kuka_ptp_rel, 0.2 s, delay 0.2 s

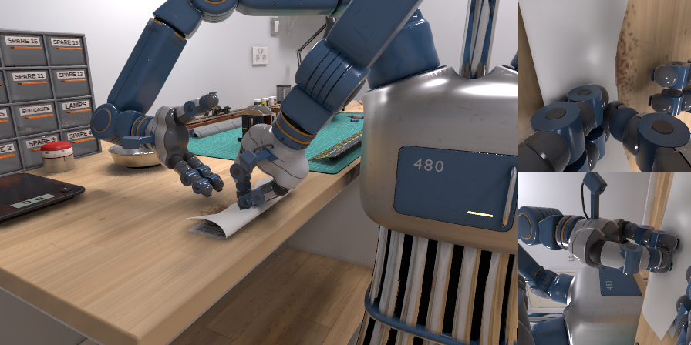R joints 47 66 -8 66 42 107 26, 390 -348 839, 0 100 -7, 0 -7 -100, 115, tips 0 -72 116, 15 70 117, -15 71 117. L joints -27 74 10 92 36 8 84, 391 -269 771, -1 -59 -81, 0 -81 59, 0, tips 0 8 115, 15 -6 119, -15 -6 119. Torso joints 144. Camera 850 28 967, -82 -50 -29, -52 86 -2

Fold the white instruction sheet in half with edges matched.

R: PTP_REL {A1 -0.01, A2 0.03, A3 0.00, A4 -0.05, A5 0.01, A6 0.01, A7 0.03}
L: PTP_REL {A1 -0.43, A2 0.03, A3 -0.50, A4 -0.17, A5 0.04, A6 0.33, A7 0.34}
L: SET_thumb({thumb_x 0.0, thumb_y -2.1, thumb_z 0.3})
L: SET_index({index_x 0.1, index_y 1.7, index_z -0.8})
L: SET_middle({middle_x 0.0, middle_y 1.7, middle_z -0.8})
